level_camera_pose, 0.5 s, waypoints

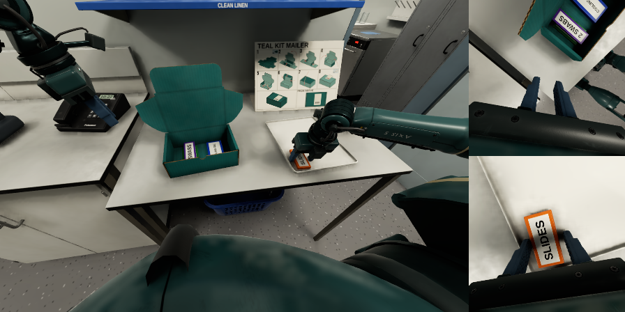R 235 397 374, -1 96 27, 100 0 4, 56. L -310 213 338, 16 98 13, 62 0 -79, 25. Base. Head -17 46. Camera 415, 0 72 69, 100 0 0
R559599343499596527600500504056 L423553335516598513562500421025 B500500500 E500500

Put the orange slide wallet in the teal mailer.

R559599343499596527600500504054 E501499
